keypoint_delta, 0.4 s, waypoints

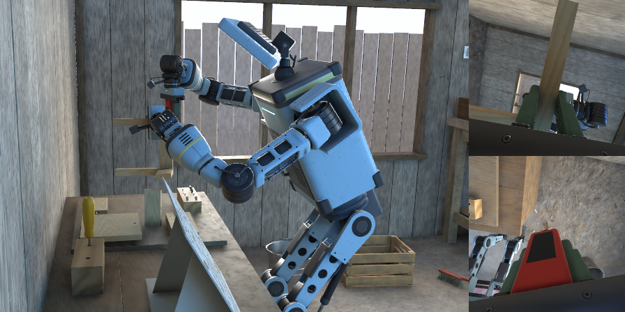R -234 325 2221, 2 100 1, -58 0 81, 42. L -287 303 1962, -37 12 92, -4 -99 11, 23. Base. Camera 1405, 0 21 98, 100 -2 0

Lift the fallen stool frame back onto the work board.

R500499500493500509507500490 L492573518501477496498456507 B500500500
